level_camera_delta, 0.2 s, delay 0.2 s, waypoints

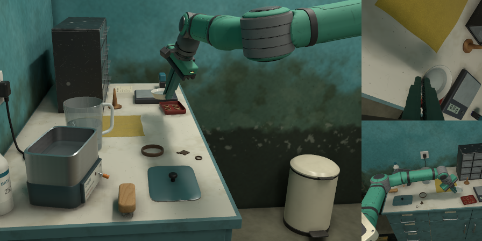R -34 379 1307, -28 88 38, -50 -47 72, 4. Camera 474, 1 34 94, 100 -2 0

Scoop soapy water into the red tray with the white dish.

R519519542501516500498
